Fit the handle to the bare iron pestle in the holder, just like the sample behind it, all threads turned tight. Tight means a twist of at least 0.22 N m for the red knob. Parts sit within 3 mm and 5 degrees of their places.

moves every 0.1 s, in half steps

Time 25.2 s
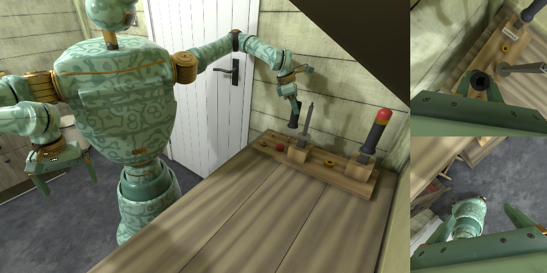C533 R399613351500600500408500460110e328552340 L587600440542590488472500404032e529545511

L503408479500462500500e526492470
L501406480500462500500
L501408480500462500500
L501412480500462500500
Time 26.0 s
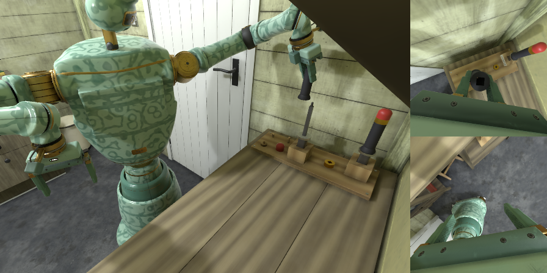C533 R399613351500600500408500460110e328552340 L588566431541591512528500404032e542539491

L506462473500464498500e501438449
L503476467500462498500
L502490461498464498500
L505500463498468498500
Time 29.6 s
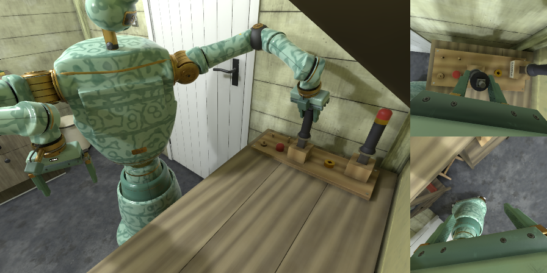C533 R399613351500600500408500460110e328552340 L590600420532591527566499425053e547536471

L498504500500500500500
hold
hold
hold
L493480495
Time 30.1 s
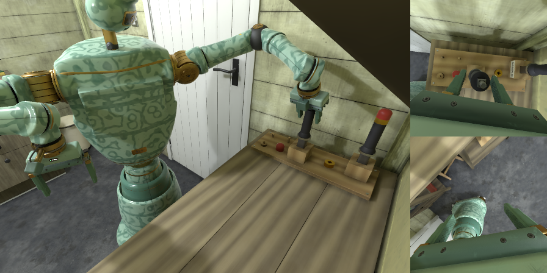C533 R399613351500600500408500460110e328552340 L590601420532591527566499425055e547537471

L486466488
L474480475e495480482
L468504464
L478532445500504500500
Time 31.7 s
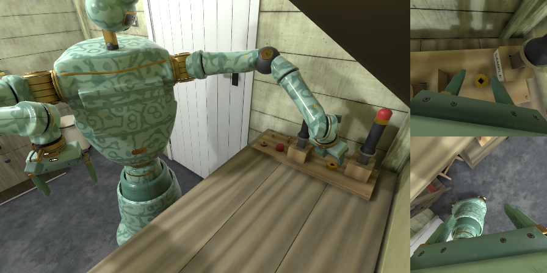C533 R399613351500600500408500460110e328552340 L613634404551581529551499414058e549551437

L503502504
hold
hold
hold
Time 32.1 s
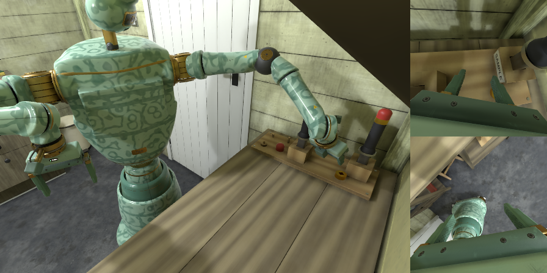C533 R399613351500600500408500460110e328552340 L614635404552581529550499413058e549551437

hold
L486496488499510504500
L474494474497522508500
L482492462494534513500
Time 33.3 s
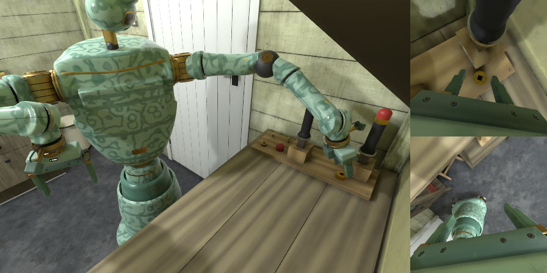C533 R399613351500600500408500460110e328552340 L616635389543590503508499400058e549553436

hold
hold
hold
L502498498501498492500
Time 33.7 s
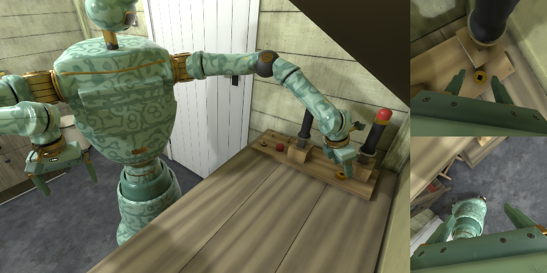C533 R399613351500600500408500460110e328552340 L616635389543590503508499400058e549553436

L501496496502494484500
L501492494503490479500
L503492495503490479500
L502496498502492484500
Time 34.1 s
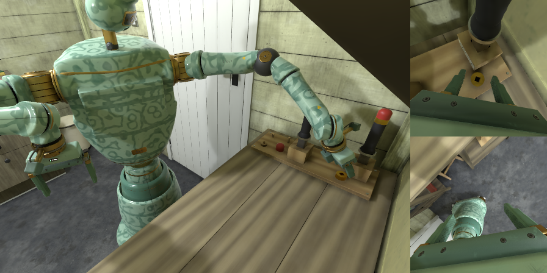C533 R399613351500600500408500460110e328552340 L616634388555583508514500401058e547551432

L500496500502494488500
hold
hold
L500500500
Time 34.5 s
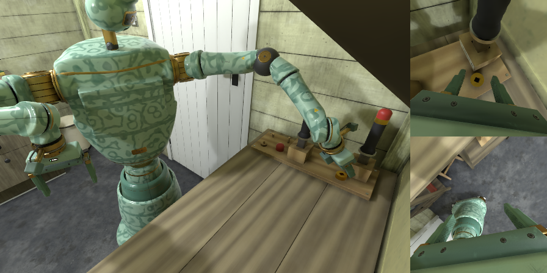C533 R399613351500600500408500460110e328552340 L616634388558581510516500401058e547550431

hold
hold
hold
L500510500
L500520500
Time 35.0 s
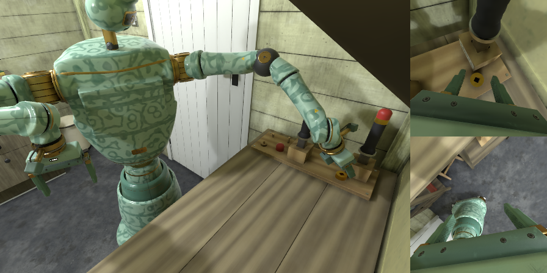C533 R399613351500600500408500460110e328552340 L616634388558581510516500401058e547551430

L500526500
L498524500498502500500
L498522500
L500516502e495506481
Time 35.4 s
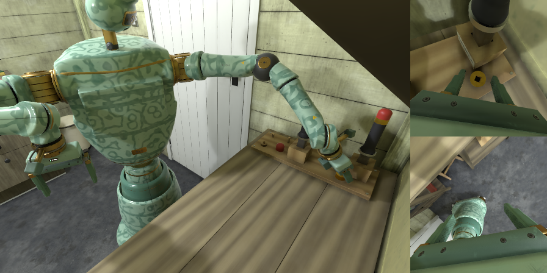C533 R399613351500600500408500460110e328552340 L616640388558581509516499401058e546554429

L500510500
hold
hold
L500498502500500500465
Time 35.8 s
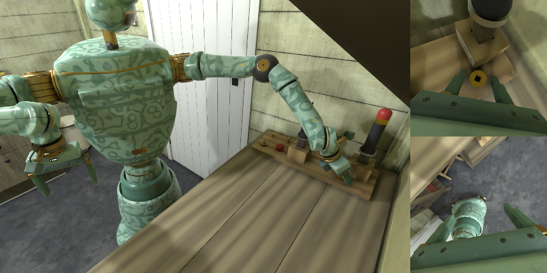C533 R399613351500600500408500460110e328552340 L616642388558581509516499401058e546554426

hold
hold
hold
L498496502
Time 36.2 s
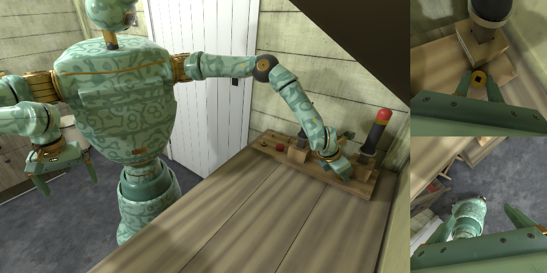C533 R399613351500600500408500460110e328552340 L616642388558581509515499401033e546554426

L498480502500496500500
L497460505500492500500
L487442510500484500500
L476430516500474500500
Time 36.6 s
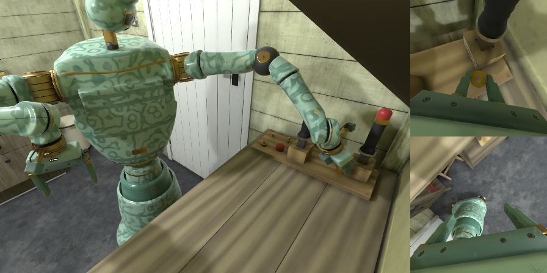C533 R399613351500600500408500460110e328552340 L615632389557581513524499403033e546549428

L467416523500468500500
L462408530502466500500
L464406534502466500500
L467404535502468500500
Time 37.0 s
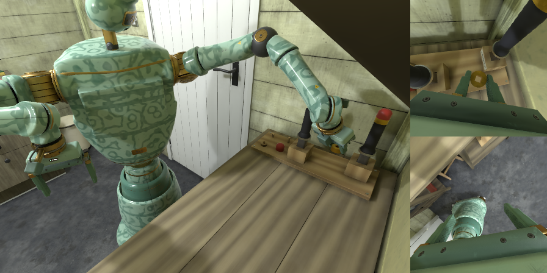C533 R399613351500600500408500460110e328552340 L607613395552581527547499412033e544535432

L469404537500468502500e493452535
L474404540500468502500
L476404542502468500500
L474406544502468500500e488462528
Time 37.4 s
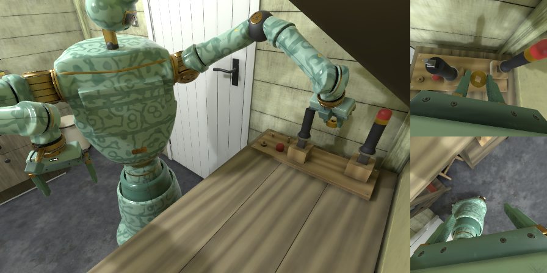C533 R399613351500600500408500460110e328552340 L601593404545581538566499425033e541524440

L472414546500466500500e490468530
L473426550500464500500e492476531
L473446548502468500500e493480523
L474470542502472502500e492484517
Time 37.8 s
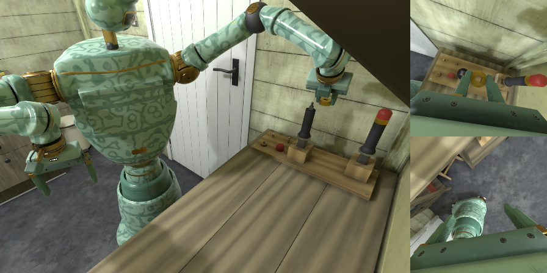C533 R399613352500600500408500460110e328552340 L595580414534581547582499443033e540518447

L475488536502478502500
L477500534500486500500
L480502527500494500500
L483502521
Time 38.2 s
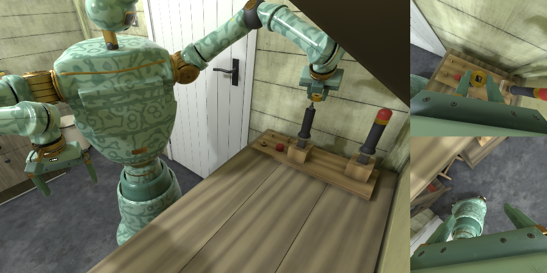C533 R399613352500600500408500460110e328552340 L591579420530581550586499450033e538516452

L490500512
L497500505
hold
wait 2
L498508498
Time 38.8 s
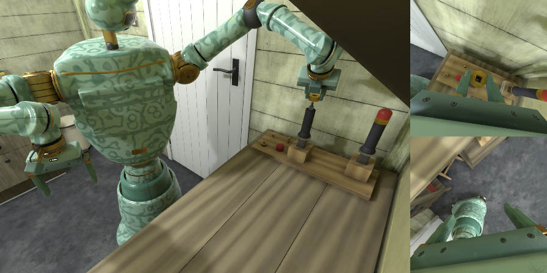C533 R399613351500600500408500460110e328552340 L590580421530581550586500450033e538515453

L497516496
L497522496
L498522498
L498520502
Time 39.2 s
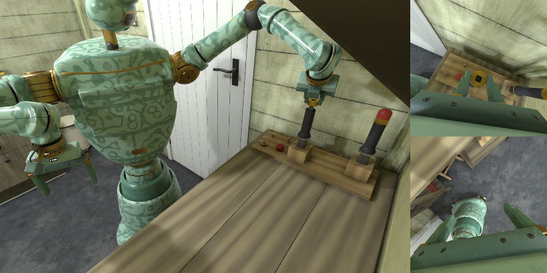C533 R399613351500600500408500460110e328552340 L590584420530581550586500450033e539517452

L498518502
L500518500
L500516500502500500523
hold
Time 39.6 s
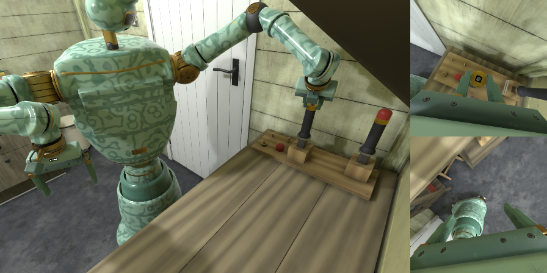C533 R399613351500600500408500460110e328552340 L590588420530581551586500450040e540519451

L498502500
hold
hold
hold
L493482491498498502500
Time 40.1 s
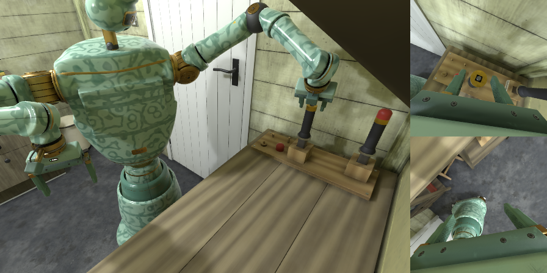C533 R399613351500600500408500460110e328552340 L590589420530581551586500450056e540519451

L483466480496492503500
L468462472492480503500e490488487
L454466472487468506500e497496494
L443484486483460507500e497494508
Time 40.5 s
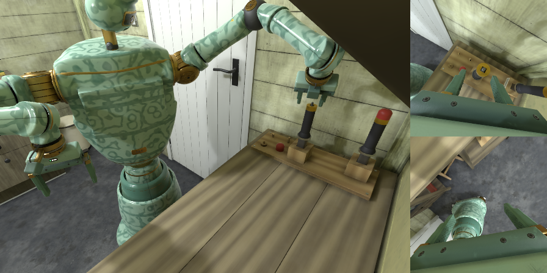C533 R399613351500600500408500460110e328552340 L583582415520585549593500462056e538516449

L435502499483454507500e495490521
L432522516481450505500
L436538530478448503500
L448554544478448501500
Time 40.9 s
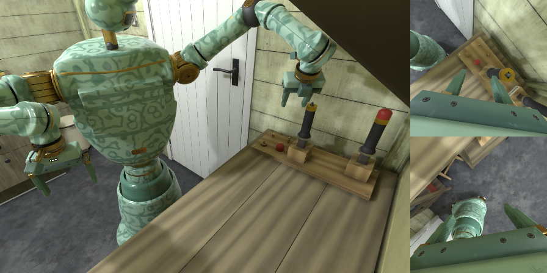C533 R399613351500600500408500460110e328552340 L569586417501592540600500497056e538515458

L457568553478448499500
L470578555479448497500
L483584551479450495500
L498588543479450493500
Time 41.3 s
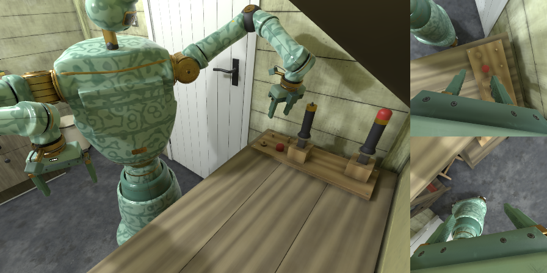C533 R399613351500600500408500460110e328552340 L563602428492597522593500536056e540522477

L511592537480450491500
L526592525482452490500
L536588511484454488500
L536576501488458488500
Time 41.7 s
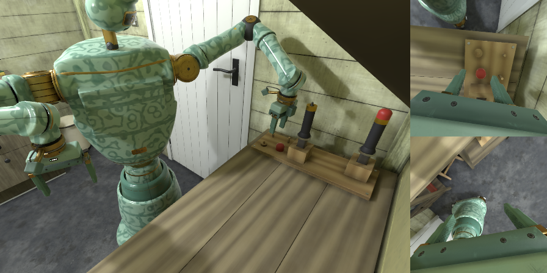C533 R399613352500600500408500460110e328552340 L567622433493600506574501567056e541531485

L534562495490466487500
L525542494493476491500
L514524496497486494500
L506510499499494496500
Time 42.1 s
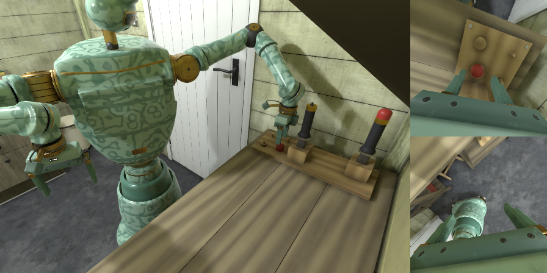C533 R399613351500600500408500460110e328552340 L572632432498600500561501580056e544537485

L502502500
hold
hold
hold
L500512498
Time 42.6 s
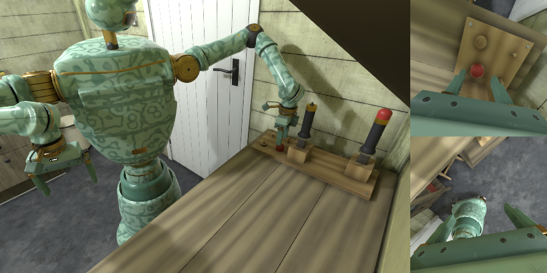C533 R399613351500600500408500460110e328552340 L573633432500600500560500580056e544537484

L500524498500500498500
L500530498
L497528496498502498500
L498524498
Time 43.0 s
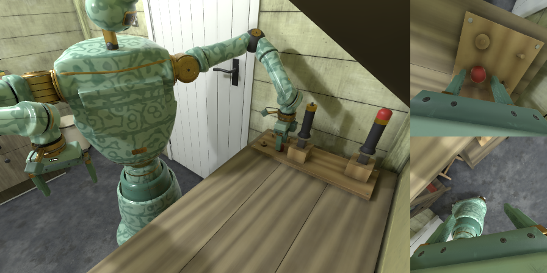C533 R399613351500600500408500460110e328552340 L573640431501600499560500580056e545542484

L498520500
L500512500
L500504500
hold
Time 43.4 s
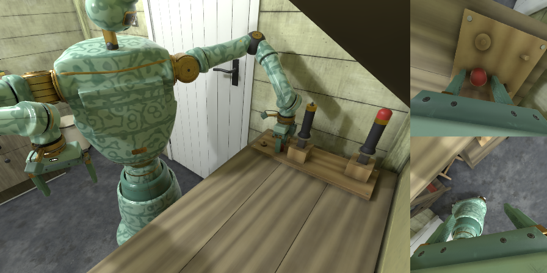C533 R399613351500600500408500460110e328552340 L573642431501600499560501580056e546544484

L498498500500500500466
hold
hold
hold
L500496500500498500500
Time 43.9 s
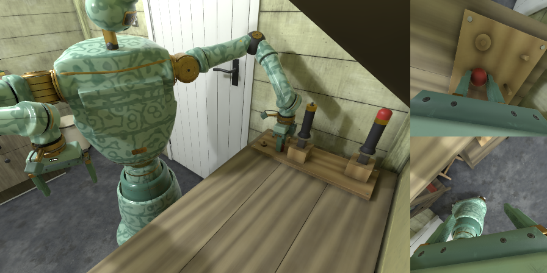C533 R399613351500600500408500460110e328552340 L573642431501600499560500580033e546544484

L500478500500496500500
L498456500500492500500
L494432501500484500500
L492416499500472500500
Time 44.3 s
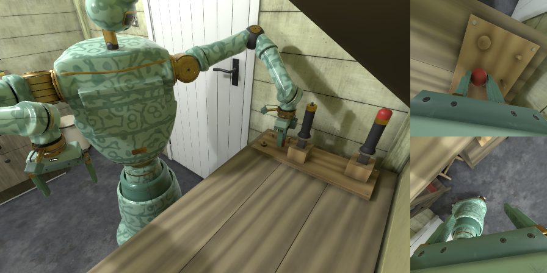C533 R399613351500600500408500460110e328552340 L572636431501600499556500583033e544536484

L492404497500466500500
L493398495500464502500
L497396492500464502500
L503394490500462500500
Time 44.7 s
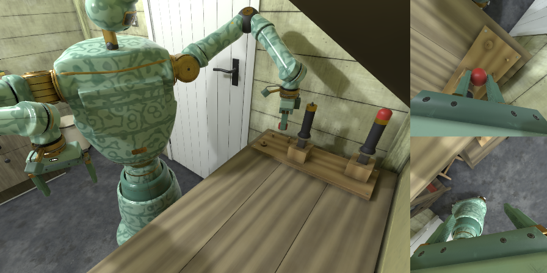C533 R399613351500600500408500460110e328552340 L571612430501600499530500595033e537521484

L510394486500462500500
L515398482498464500500e476464491
L521408481498464500500e494490499
L528420482500464500500e506506497
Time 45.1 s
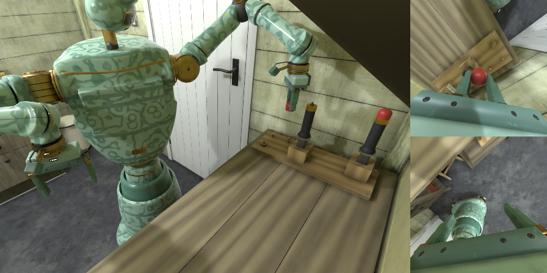C533 R399613351500600500408500460110e328552340 L574590426501600499502501600033e532513482

L532436481500464502500e514512486
L535452479500462500500e517512479
L537472478500462500500e520514473
L538488480500464500500e520516471
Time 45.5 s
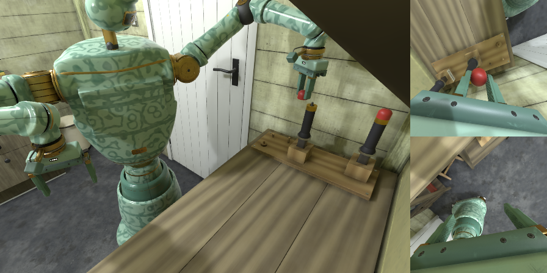C533 R399613351500600500408500460110e328552340 L582579422501600499474501597033e535515477

L534502485500470498500e521520475
L528506486500476498500e518522483
L519504491498482498500e515518490
L512502496498488500500e509512495
